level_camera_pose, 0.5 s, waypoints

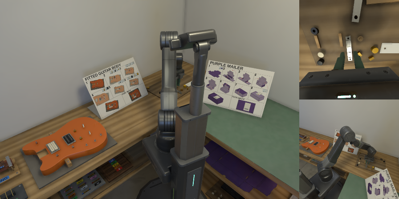R 167 945 1474, 0 100 0, 72 0 69, 25. Base. Camera 1869, -2 59 81, 100 4 0
R542736619500600500572500569025 B500500500

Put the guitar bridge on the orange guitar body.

R542747618
